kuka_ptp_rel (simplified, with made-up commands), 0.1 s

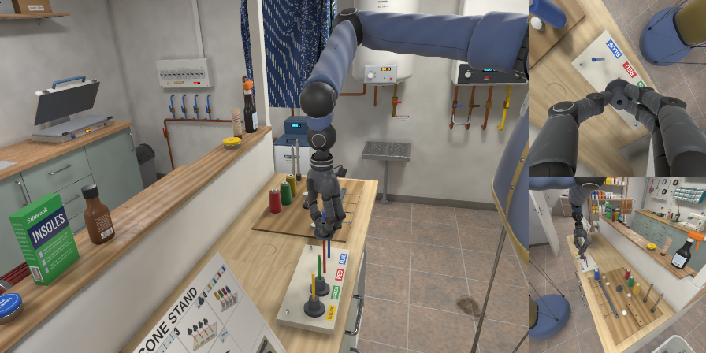R joints 100 33 -114 126 -70 -4 41, 573 -117 1049, -1 0 -100, -76 65 0, 20, tips 0 -21 177, 15 21 178, -15 21 179. Torso joints 887. Base. Camera 376 784 1600, 35 -85 -39, -94 -35 -7

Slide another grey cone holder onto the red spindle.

PTP_REL {A1 -0.24, A2 -0.12, A3 -0.07, A4 -0.08, A5 0.08, A6 -0.25, A7 0.03}
GRIP(4.4)
